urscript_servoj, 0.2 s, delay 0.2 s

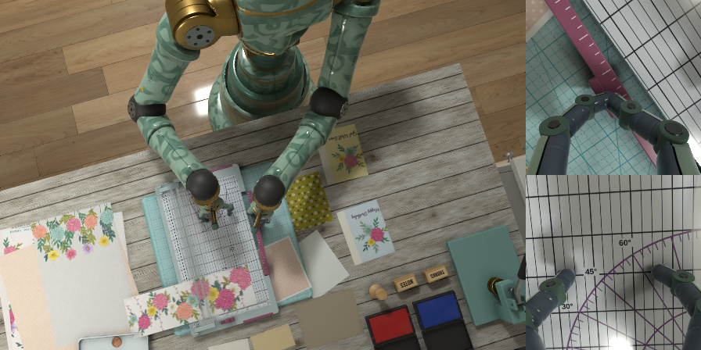R joints 21 40 -13 112 36 -92 114, 419 -252 787, 39 0 -92, 0 -100 0, 46, tips 0 -29 96, 0 28 96. L joints 53 -16 -48 64 20 -84 103, 454 -160 786, 29 -24 -93, -64 -77 0, 0, tips 0 0 94, 0 -3 95. Torso joints 302. Camera 460 -160 1807, -11 4 -99, 28 96 1
servoj([0.3735, 0.6946, -0.2249, 1.9622, 0.6224, -1.6058, 1.9833]) # right
rq_move(113) # right
set_thumb([0.000, -0.029, 0.096]) # right
set_index([0.000, 0.028, 0.096]) # right
servoj([0.9164, -0.2849, -0.8407, 1.1209, 0.3443, -1.4660, 1.7899]) # left
rq_move(255) # left
set_thumb([0.000, 0.000, 0.094]) # left
set_index([0.000, -0.003, 0.095]) # left
set_torso([0.302])

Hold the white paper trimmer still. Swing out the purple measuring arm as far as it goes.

servoj([0.3709, 0.6916, -0.2288, 1.9495, 0.6206, -1.5964, 1.9784]) # right
set_thumb([0.000, -0.028, 0.097]) # right
set_index([0.000, 0.028, 0.097]) # right
servoj([0.8849, -0.2048, -0.8164, 1.2345, 0.3647, -1.5169, 1.7634]) # left
set_thumb([0.000, -0.027, 0.067]) # left
set_index([0.000, 0.032, 0.046]) # left
